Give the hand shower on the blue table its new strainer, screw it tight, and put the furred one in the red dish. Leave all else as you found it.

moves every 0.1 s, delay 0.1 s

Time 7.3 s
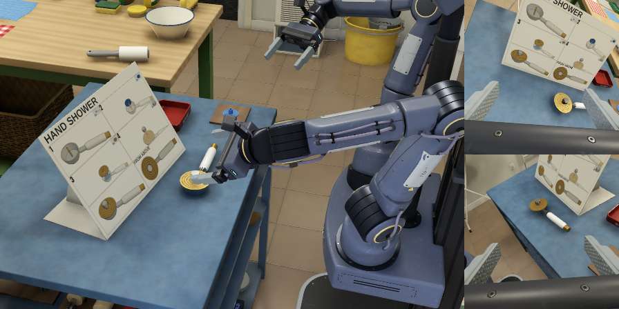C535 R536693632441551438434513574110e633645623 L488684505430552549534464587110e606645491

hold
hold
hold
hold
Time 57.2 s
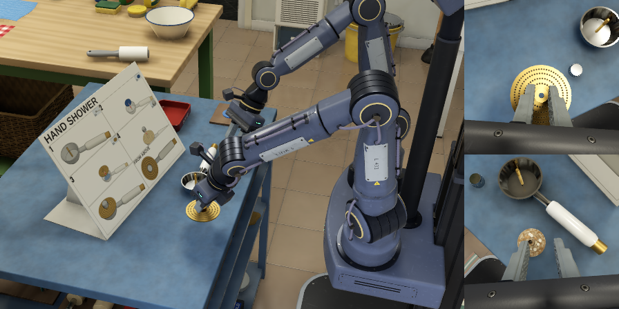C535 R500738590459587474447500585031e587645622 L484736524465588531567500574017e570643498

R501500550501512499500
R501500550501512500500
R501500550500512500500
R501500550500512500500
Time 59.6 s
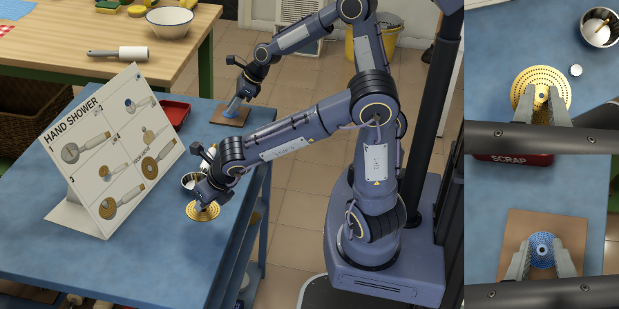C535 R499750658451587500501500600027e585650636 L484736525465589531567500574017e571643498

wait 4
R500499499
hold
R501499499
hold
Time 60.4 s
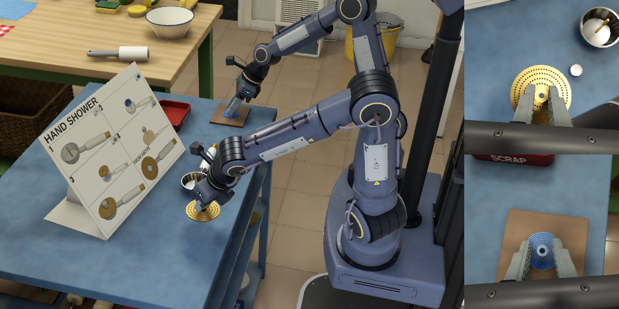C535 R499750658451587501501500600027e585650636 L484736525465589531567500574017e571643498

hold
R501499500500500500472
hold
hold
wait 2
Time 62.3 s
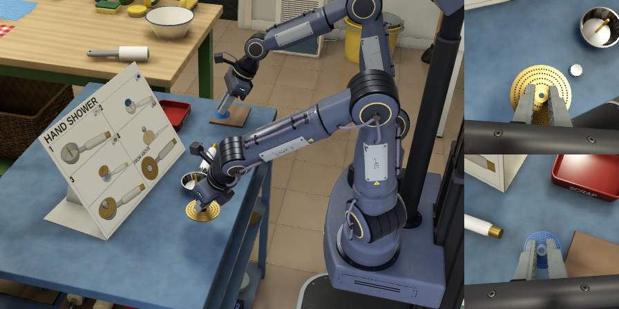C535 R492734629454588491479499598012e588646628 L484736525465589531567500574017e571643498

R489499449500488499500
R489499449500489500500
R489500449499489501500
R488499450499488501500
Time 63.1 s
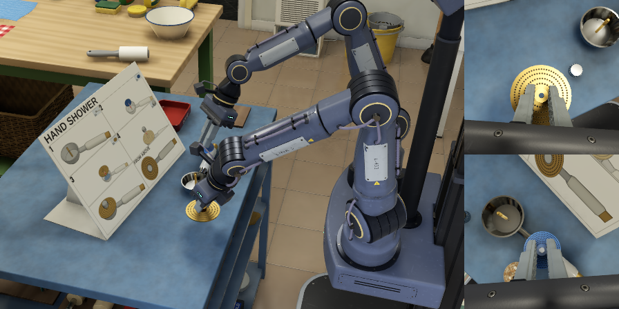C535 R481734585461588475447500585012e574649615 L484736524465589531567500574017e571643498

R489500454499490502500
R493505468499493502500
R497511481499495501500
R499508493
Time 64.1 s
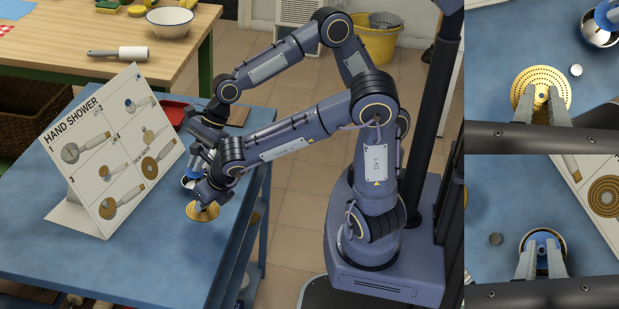C535 R476738564463587467434500575012e565654608 L484736524465588531567500574017e571643498

R501499501
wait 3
R503501501
R503502501
R502504501e498501503
R502505500e497502503
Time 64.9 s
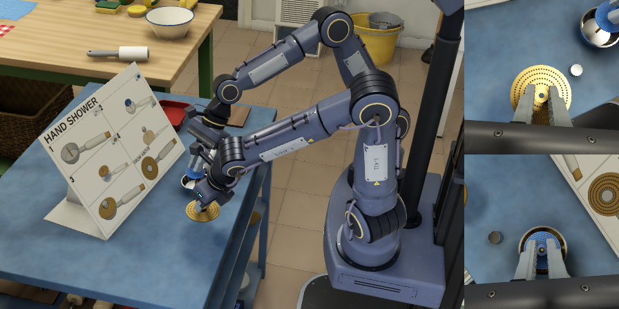C535 R477738564463587468434500575012e565654608 L484736524465588531567500574017e571643498

R502507500
R501508500
R501511500
R501514500
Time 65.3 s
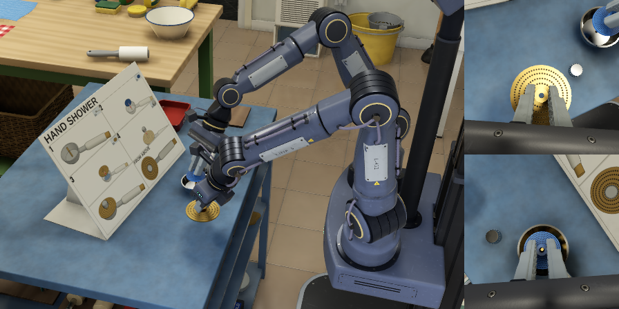C535 R477741564463587468434500575012e564655609 L484736524465589531567500574017e571643498

R501516501
R501515501
R501511500
R501507500
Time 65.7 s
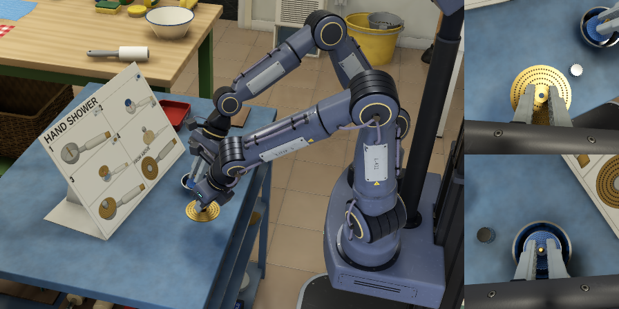C535 R477748564463587467434500575012e561657608 L484736524465588531567500574017e571643498

hold
hold
R501500500500500500522
hold
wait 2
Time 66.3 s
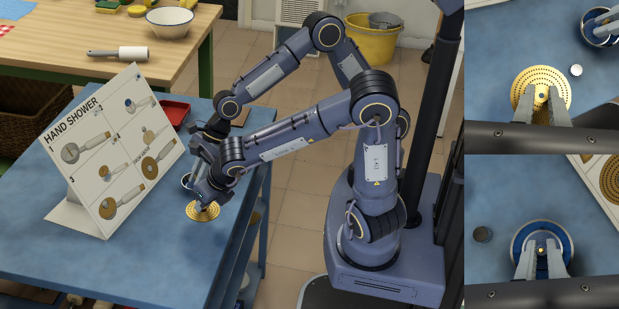C535 R477750564463587468434500575012e560657608 L484736524465588531567500574017e571643498

hold
hold
R501497501
R501487501
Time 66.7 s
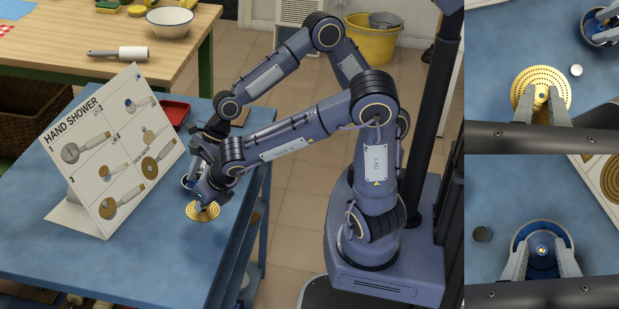C535 R477750564463587468434500575034e560657608 L484736524465589531567500574017e571643498

R501475501
R502468504500498500500
R504468510500496500500
R507482521500490500500
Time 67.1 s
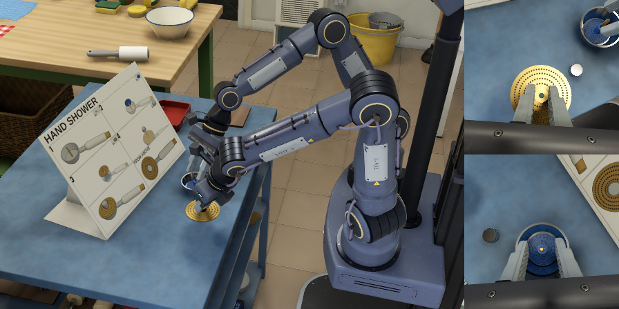C535 R477741565464587467433500574034e564655609 L484736524465588531567500574017e571643498

R509495531500485500500 L501498502
R510503536500483499500 L499498513500501500500
R511503537500483500500 L496498526500503500500
R511503537499483500500 L494498539499505500500
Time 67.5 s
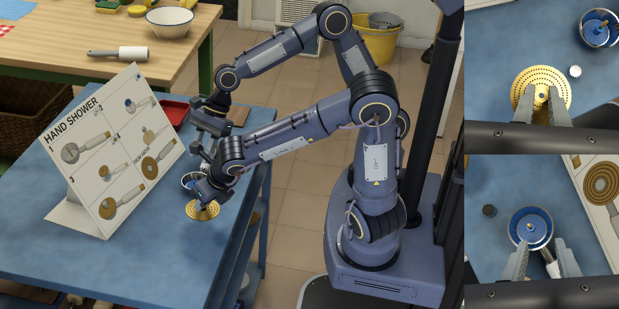C535 R480738576471587461420500560034e566655620 L484736526466588532567500574017e570643499

R511504535498483500500 L494498546500505500500
R510504537498482501500 L493498551500505500500
R510503535498483501500e500511527 L492497550500506500500
R509502528498487501500 L493497549501506501500
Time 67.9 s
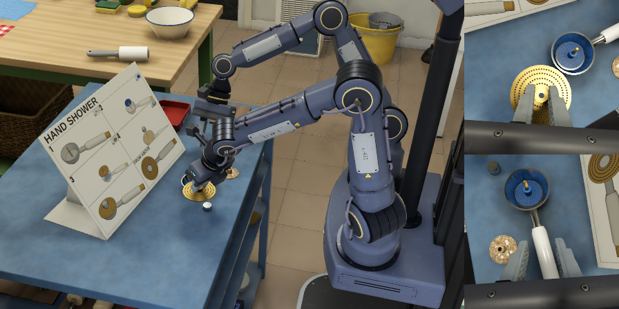C535 R484739592481586453407500538034e566658632 L480736545469589533572500569017e565643511

R507502519498491501500 L494499546501505501500
R504501509499495501500 L496505532501504501500
L498510518
L499507506
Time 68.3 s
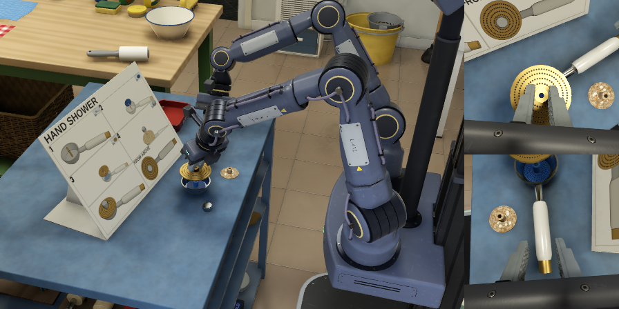C535 R487740601487585448403500524034e567661639 L477736564471589536578500563017e560646522

L500502501500500500500
hold
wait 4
R500499499
hold
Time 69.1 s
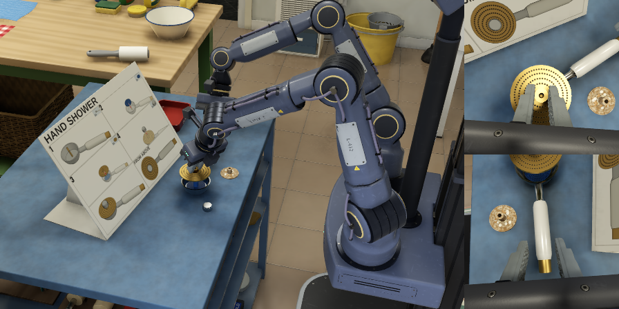C535 R487740601487585449403500524034e567661639 L477739566471589536578500563017e558647524

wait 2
R501499499500500500512 L502500499
L502502499
L502503500
R501502500 L501505500
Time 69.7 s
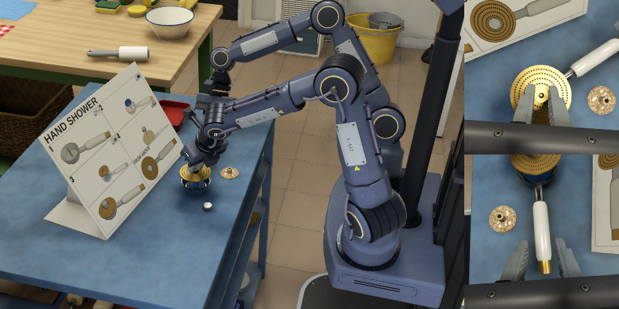C535 R487740601487585449403500523040e566661639 L477739566471589536578500563017e558647524

R501511500 L501507499
R501520500 L501508499
R500521500 L501508499
R500518500 L501508500
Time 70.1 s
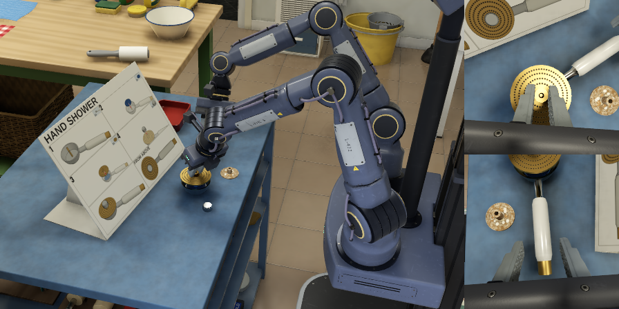C535 R487745601488585448403500523046e565662640 L477742566471589536578500563017e557647524

R501515499 L501507500
R501512500 L501505499
R501507500 L501502499
hold
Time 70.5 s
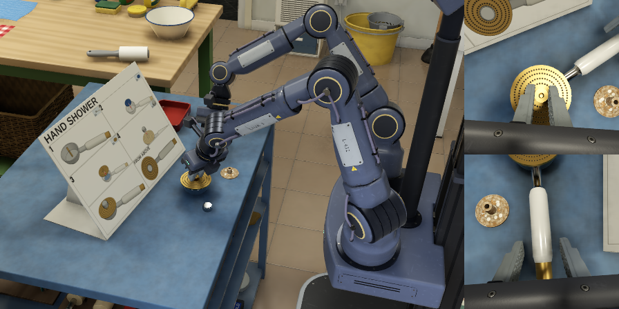C535 R487752601487585448403500523046e562665640 L477746566471589536578500563017e555648525

hold
R501499499500500500460 L501500500500500500523
R501499500500500500460
R501499500500500500460
hold
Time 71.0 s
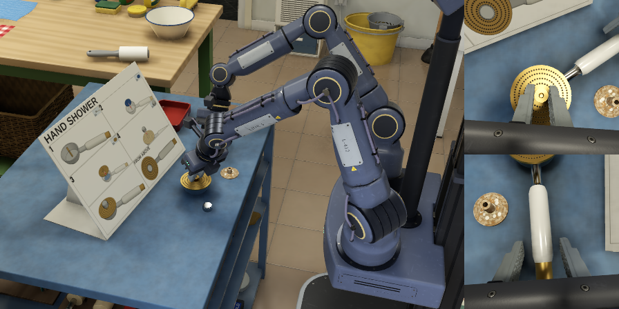C535 R487753601487585448403500523042e562665640 L477746566471589536578500563025e555648525

R501499499500500500465 L500499499
hold
L501497499
L501488500
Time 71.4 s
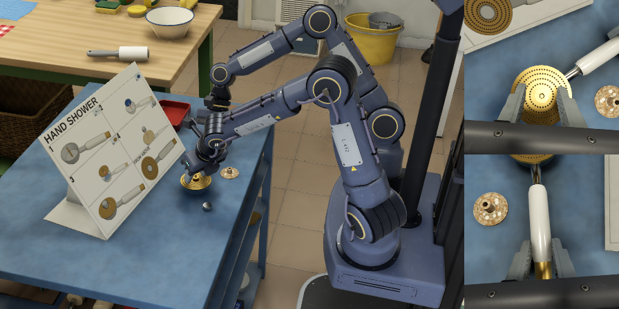C535 R487753601487585448403500524025e562665641 L477746566471589536578500563040e555648525

L502479498499500499500
L504480491496498496500
L508488483493496492500
L510496477491494490500
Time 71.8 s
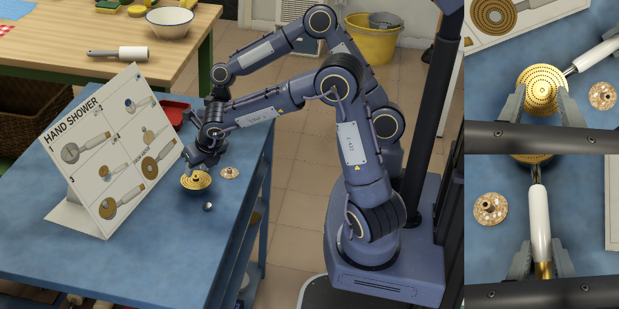C535 R487753601487585448403500524025e562665640 L478739563474591532577499564040e559647525

L511500475489493489500
L511501474488493488500
L512502475488494489500
L512503474488493489500
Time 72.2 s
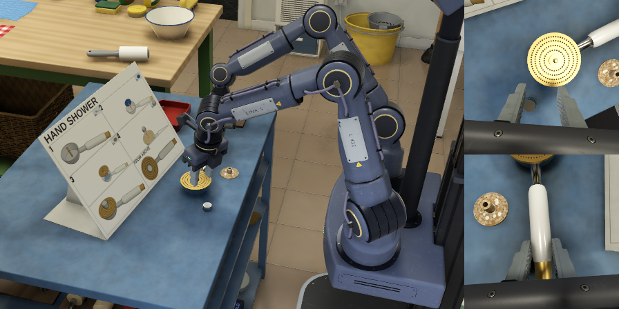C535 R487753601487585448403500524025e562665640 L483739553488598515570498572040e560647529

L511504476489493490500
L507512483492495493500
L505518490495498496500
L503513496
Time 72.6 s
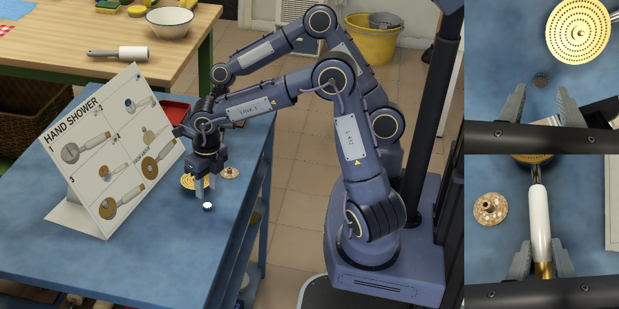C535 R487753601487585448403500524025e562665640 L486743545500600501563500577040e558650535

hold
hold
hold
L500510500
L500521500
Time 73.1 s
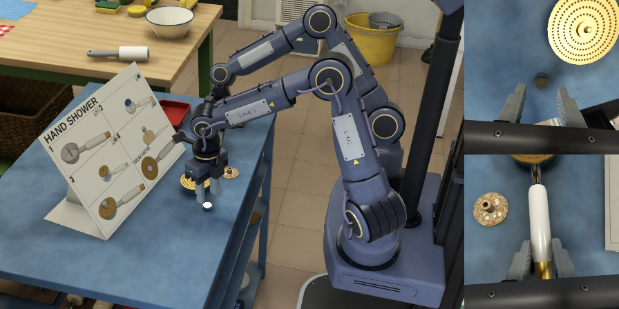C535 R487753601487585448403500524025e562665640 L487745544500600500563500577040e556651536

L500522500
L501516499
L501509499
hold
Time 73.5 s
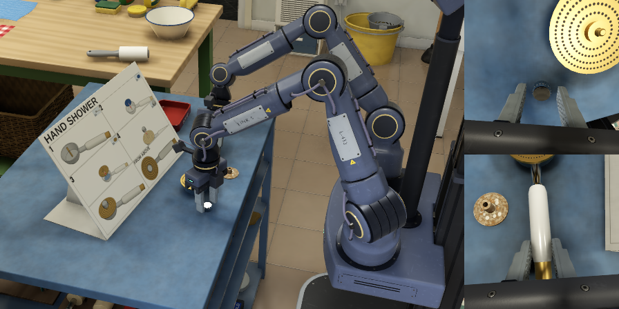C535 R487753601487585448403500523025e562665640 L487753544500600500563500577040e553653538

hold
hold
L501499500500500500460
hold
hold
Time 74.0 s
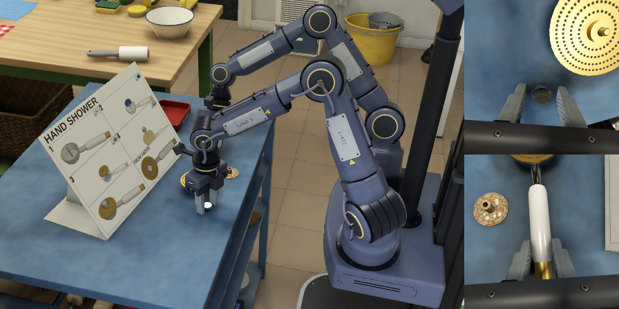C535 R487753601487585448403500524025e562665641 L487754544500600500563500577040e553653538

hold
hold
hold
L501493499
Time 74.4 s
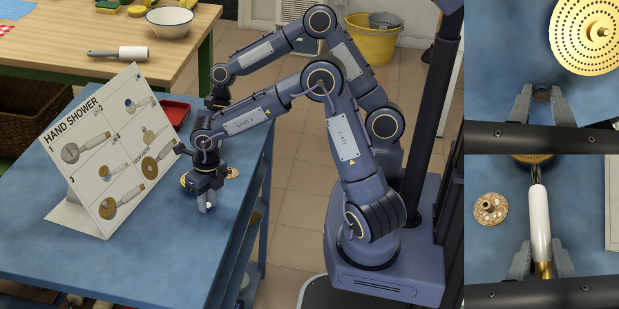C535 R487753601487585448403500524025e562665641 L487754544500600500564500577024e553654538

L501482499
L500472501
L499467503500499500500
L496470511500496500500
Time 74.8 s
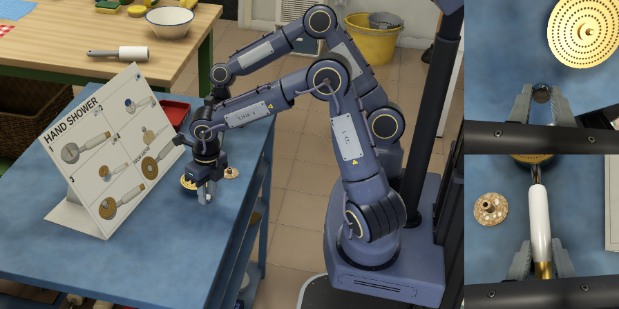C535 R487753601487585448403500524025e562665641 L486746545500600500563500577024e555652537

L491480524500491500500
L487490534500488500500
L485496539500487500500
L487501533500489500500
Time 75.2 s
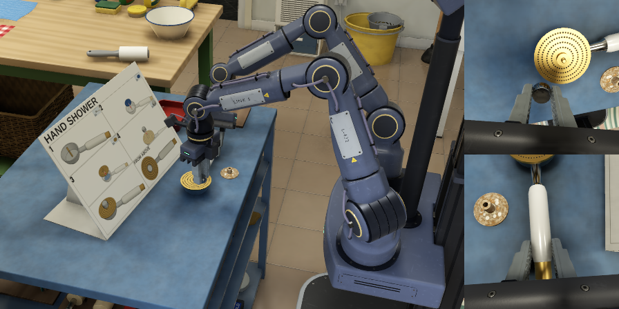C535 R487753601487585448403500523025e562665640 L482738556500600500552500586024e556653541

L491506523500492500500
L495506513501495501500
L499503505
hold
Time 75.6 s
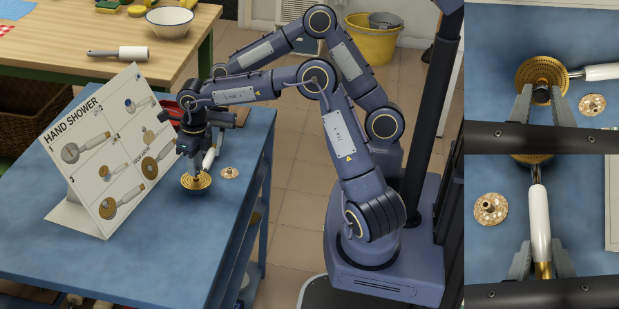C535 R487753601488585448403500523025e562665640 L478740565500600500543500591024e552659549

hold
hold
L500500499
L500502499
L500504499
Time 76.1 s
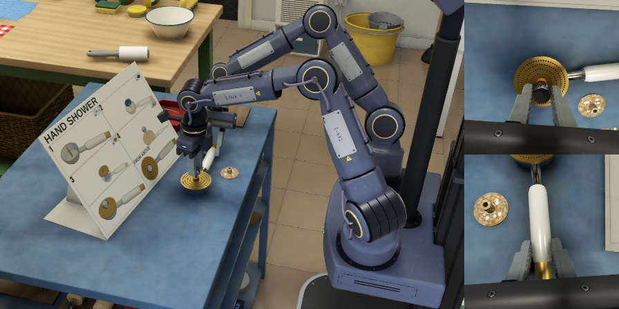C535 R487753601488585448403500523025e562665641 L478741565500600500543500590024e552659549

L501504499
L501504499
L501504499500504500500
L501503499500523500500
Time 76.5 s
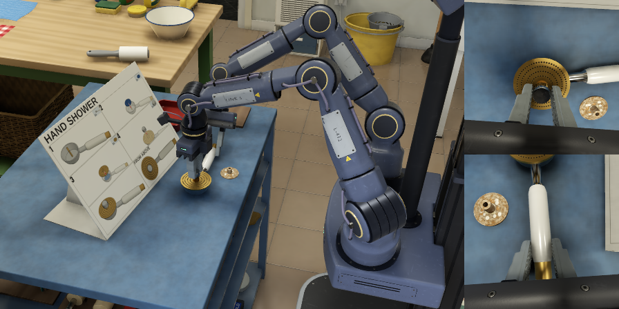C535 R487753601487585448403500524025e562665640 L478743565500600500543500590024e551660549

L501501500500543500500
L501501500500552500500
L501501499500555500500
L501501499500554500500
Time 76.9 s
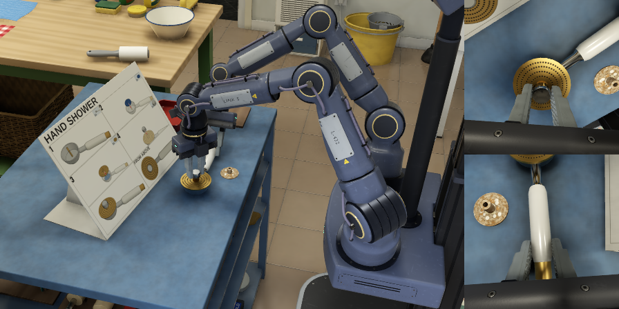C535 R487753601487585448403500524025e562665641 L478743565500600500588500548024e549658544

L501501499500554500500
L501501499500555500500
L501501499500554500500
L501501499500555500500
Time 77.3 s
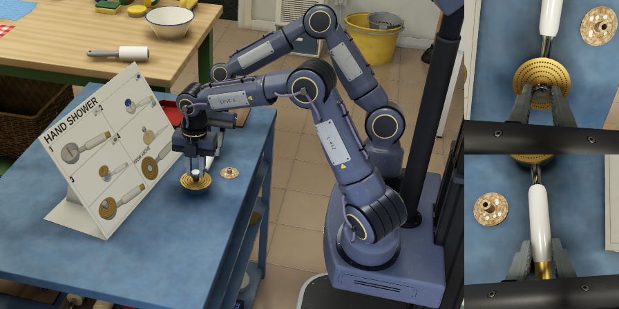C535 R487753601487585448403500524025e562665641 L478743565500600500595500469024e546656537

L501501499500554500500
L500501499500555500500
L500501499500554500500e493502490
L500501499500555500500
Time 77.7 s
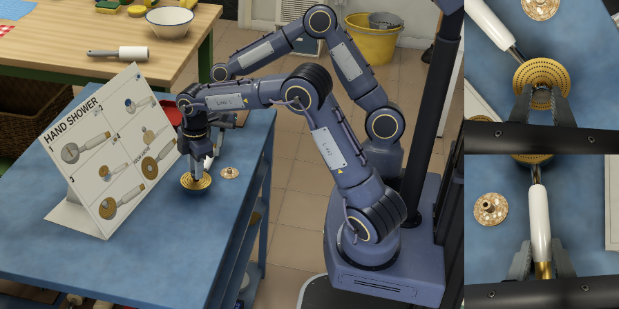C535 R487753601487585448403500524025e562665641 L478743565500600500544500410024e543656530

L500501499500555500500
L500501499500554500500
L500501499500554500500
L500501499500554500500
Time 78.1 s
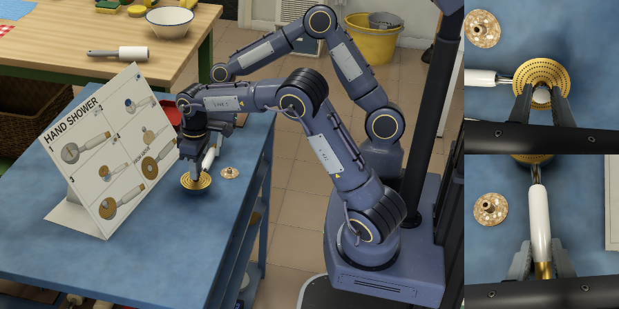C535 R487753601487585448403500524025e562665640 L478743565500600500465500406024e540657525

L500501499500554500500
L500501499500554500500
L500501500500554500500
L500501500500555500500
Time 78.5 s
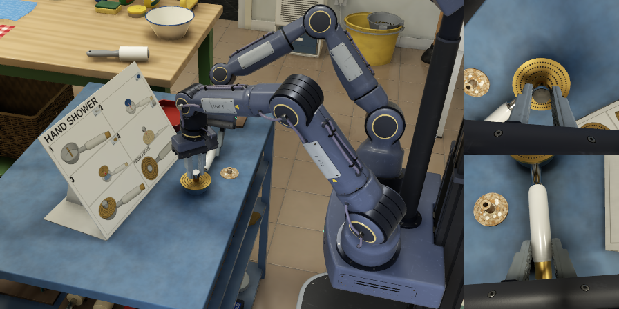C535 R487753601487585448403500524025e562665641 L478743565500600500408500461024e537658520

L500501500500554500500
L500501500501555500500
L501501500501555500500
L501501500500555500500
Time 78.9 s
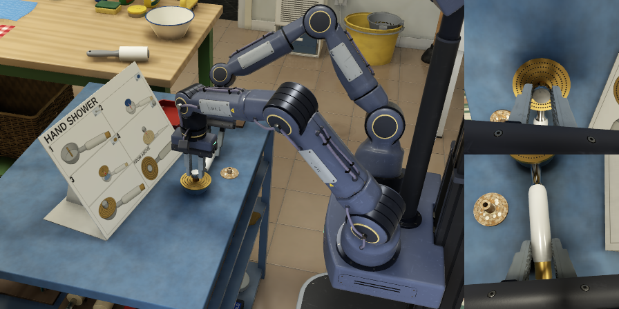C535 R487753601487585448403500524025e562665641 L478743565500600500409500540024e533660515

L501501500500554500500
L501501500500554500500
L501501500500554500500
L501501500500555500500
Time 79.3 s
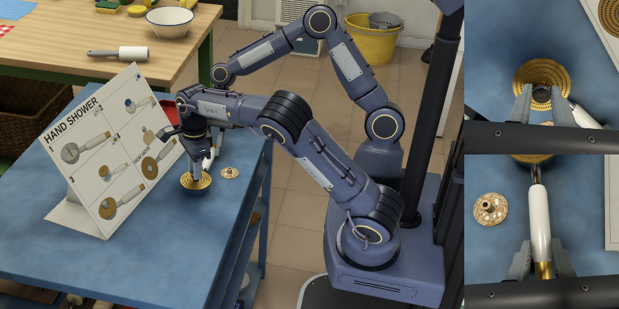C535 R487753601487585448403500524025e562665641 L478743565500600500466500594024e530662511

L501501500500555500500
L501501500500555500500
L501501500500550500500
L501501500500532500500
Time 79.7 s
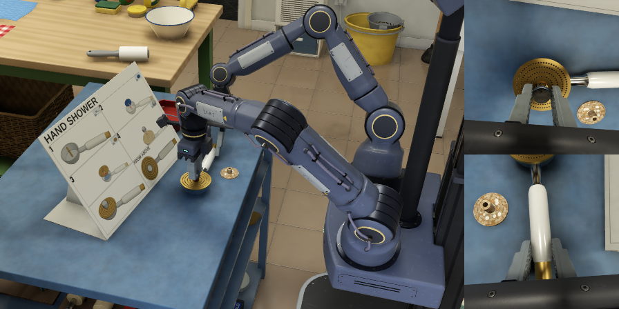C535 R487753601487585448403500524025e562665641 L478743565499600500544500590024e527665507

L501501499500512500500
hold
hold
L501501499500499500511
hold
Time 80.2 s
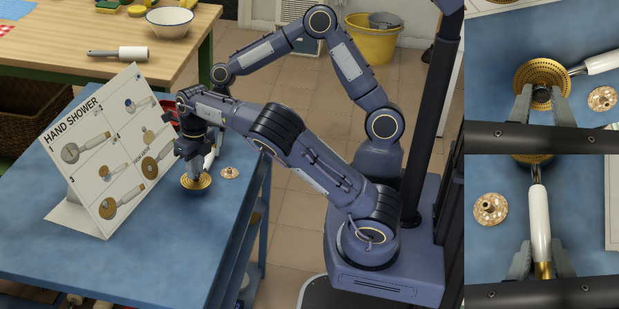C535 R487753601487585448403500524025e562665641 L478743565499600500561500579024e526666505

hold
hold
L501499499500496500500
L501499500500478500500
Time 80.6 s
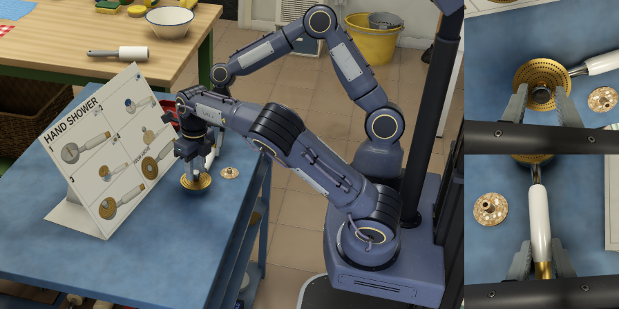C535 R487753601487585448403500524025e562665641 L478744565500600500560500580035e526666505

L501499500500458500500
L501499500500448500500
L501499499500446500500
L501499500500446500500
